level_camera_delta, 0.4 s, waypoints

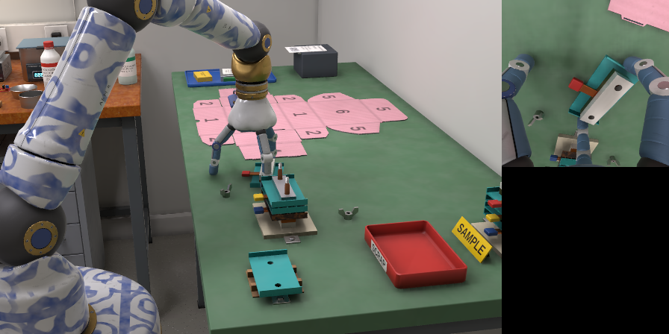R -5 496 1176, 0 100 -1, 99 0 -10, 121, tips 0 -77 147, 57 28 148, -58 28 148. Base. Camera 1362, -1 38 92, 100 2 0

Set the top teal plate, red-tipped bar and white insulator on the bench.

R500501500500500500499t500500500i508505500m493504500 B500500500
